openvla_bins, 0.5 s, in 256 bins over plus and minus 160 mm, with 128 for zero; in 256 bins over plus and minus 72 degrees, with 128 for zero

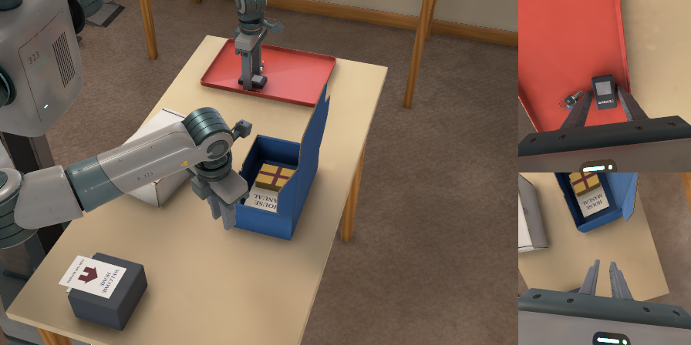R -70 89 1231, 6 59 81, 67 58 -47, 24. L -21 -278 1839, 0 71 70, -36 65 -66, 61. Base. Camera 1106, -1 -71 -70

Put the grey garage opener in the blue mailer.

128 128 128 128 128 128 48 128 128 128 128 128 128 111 128 128 128
